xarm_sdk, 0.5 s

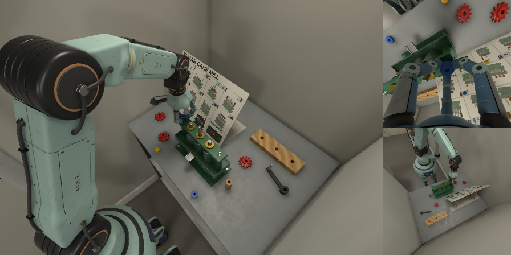R 438 184 1046, 0 0 -100, 85 53 0, 23, tips 0 -19 145, 17 9 145, -18 9 146. Base. Camera 193 -244 1659, 32 48 -82, 77 -63 -7
arm.set_servo_cartesian([438.4, 184.0, 1045.6, 180.0, -0.2, 122.2])
arm.set_gripper_position(138)
arm.move_thumb(0.0, -19.5, 145.2)
arm.move_index(16.6, 9.3, 145.5)
arm.move_middle(-17.7, 9.2, 145.7)
base.move(0.0, 0.0, 0.0)

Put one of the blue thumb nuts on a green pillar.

arm.set_servo_cartesian([438.4, 185.3, 1045.5, 180.2, -0.5, 55.8])
arm.set_gripper_position(48)
arm.move_thumb(0.0, -3.2, 137.3)
arm.move_index(-1.6, -2.3, 134.6)
arm.move_middle(1.7, -2.8, 134.5)
base.move(-0.2, 0.1, 0.0)
